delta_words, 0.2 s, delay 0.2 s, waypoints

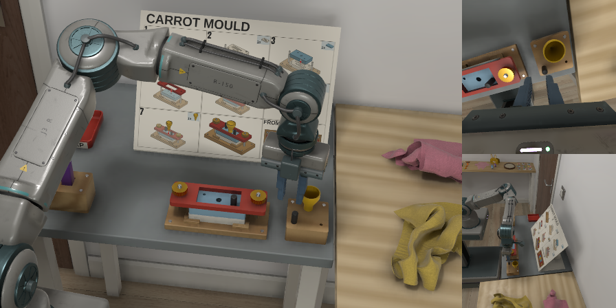R 138 875 860, 1 100 -1, 95 -1 -31, 24. Base. Camera 982, 2 67 74, 100 -3 0

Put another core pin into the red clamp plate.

R right 12 down 1 near 2 cw 3 B500500501
